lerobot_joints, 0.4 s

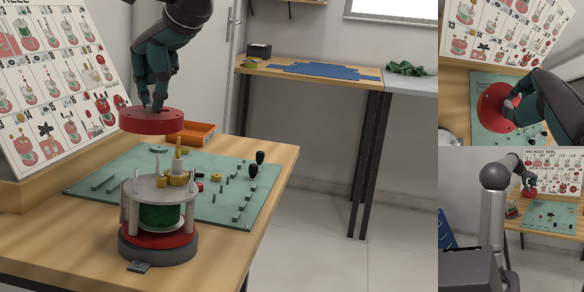R joints 24 27 15 74 -40 58 58, 618 -209 167, -4 -3 -100, 57 -82 0, 5, tips 15 32 124, 16 59 125, 6 45 63, -11 42 56, -22 42 51. Torso joints 520. Base. Camera 588 554 339, -10 -95 -29, -99 8 8
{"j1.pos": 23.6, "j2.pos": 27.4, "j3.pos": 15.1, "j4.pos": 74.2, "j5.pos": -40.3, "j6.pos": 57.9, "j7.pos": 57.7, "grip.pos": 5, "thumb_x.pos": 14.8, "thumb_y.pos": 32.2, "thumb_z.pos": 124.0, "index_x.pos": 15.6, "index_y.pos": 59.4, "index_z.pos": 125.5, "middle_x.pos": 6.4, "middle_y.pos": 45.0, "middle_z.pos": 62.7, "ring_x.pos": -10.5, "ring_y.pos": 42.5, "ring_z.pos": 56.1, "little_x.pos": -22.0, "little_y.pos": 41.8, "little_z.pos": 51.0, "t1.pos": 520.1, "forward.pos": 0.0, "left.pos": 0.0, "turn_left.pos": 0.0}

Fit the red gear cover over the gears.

{"j1.pos": 14.2, "j2.pos": 21.3, "j3.pos": 17.7, "j4.pos": 75.9, "j5.pos": -41.4, "j6.pos": 68.5, "j7.pos": 65.7, "grip.pos": 0, "thumb_x.pos": 16.0, "thumb_y.pos": 46.5, "thumb_z.pos": 119.4, "index_x.pos": 17.7, "index_y.pos": 44.9, "index_z.pos": 120.4, "middle_x.pos": 6.3, "middle_y.pos": 45.0, "middle_z.pos": 62.6, "ring_x.pos": -10.3, "ring_y.pos": 42.4, "ring_z.pos": 56.2, "little_x.pos": -21.4, "little_y.pos": 41.1, "little_z.pos": 51.1, "t1.pos": 519.6, "forward.pos": 0.0, "left.pos": 0.1, "turn_left.pos": 0.0}
